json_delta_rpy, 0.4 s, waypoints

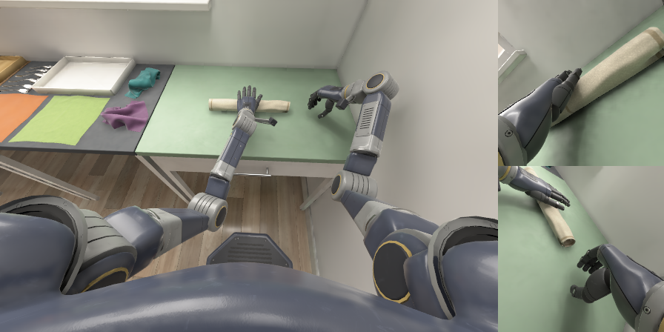R 652 -247 849, 14 11 -98, 78 61 17, 39, tips 15 20 124, 21 74 125, 4 74 125, -12 75 122, -28 77 110. L 701 24 786, 51 -1 -86, -86 -1 -51, 30, tips 56 -103 75, 27 -143 97, 5 -153 102, -17 -145 98, -40 -122 85. Base. Head 3 60. Camera 99 2 1334, 49 3 -87, 5 -100 0

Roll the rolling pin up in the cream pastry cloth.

{"right": {"position": {"x": 0.3, "y": -0.1, "z": -0.1}, "thumb": {"thumb_x": -0.1, "thumb_y": 0.0, "thumb_z": 0.0}, "index": {"index_x": -0.1, "index_y": -0.8, "index_z": 0.0}, "middle": {"middle_x": 0.1, "middle_y": -0.8, "middle_z": -0.1}, "ring": {"ring_x": 0.0, "ring_y": 0.1, "ring_z": 0.0}, "little": {"little_x": 0.0, "little_y": 0.2, "little_z": 0.0}}, "left": {"position": {"x": 19.3, "y": 1.2, "z": -3.8}, "rotation": {"roll": 0.7, "pitch": 0.4, "yaw": 0.1}, "grip": 0.32, "thumb": {"thumb_x": 1.4, "thumb_y": 1.8, "thumb_z": 1.9}, "index": {"index_x": -0.8, "index_y": -0.1, "index_z": 0.1}, "middle": {"middle_x": -0.7, "middle_y": -0.8, "middle_z": -0.5}, "ring": {"ring_x": 0.1, "ring_y": 0.1, "ring_z": 0.2}, "little": {"little_x": -0.1, "little_y": -0.3, "little_z": 0.5}}, "base": {"forward": 0.0, "left": -0.1, "turn_left": 0.0}}
